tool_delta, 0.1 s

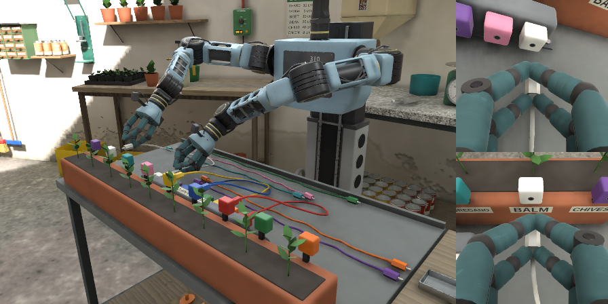R -314 341 1073, -53 67 -52, -70 -1 71, 0, tips 19 -2 130, 19 7 132, -19 9 130, -19 -7 130. L -162 421 1038, -69 62 -37, -66 -34 67, 0, tips 19 2 130, 19 -6 132, -19 -7 131, -19 9 131. Base. Camera 478, -1 34 94, 100 3 0

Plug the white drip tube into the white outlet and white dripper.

R500498500t500534471i500452449m500455456r500546454 L501499500t500468473i500547449m500546451r500453451 B500500500
